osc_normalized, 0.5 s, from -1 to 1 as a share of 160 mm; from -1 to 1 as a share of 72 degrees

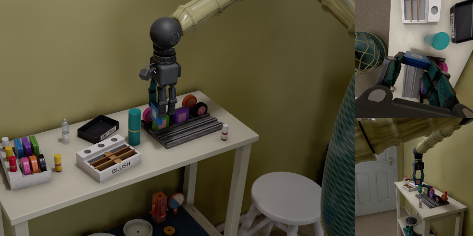R 708 -45 142, 0 -1 -100, 85 -53 0, 53. Base. Camera -5 1143 953, 41 -75 -52, -85 -52 6

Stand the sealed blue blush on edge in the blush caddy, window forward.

[0.066, 0.480, -0.001, 0.000, 0.001, -0.589, 0.09, 0.000, 0.000, 0.000]
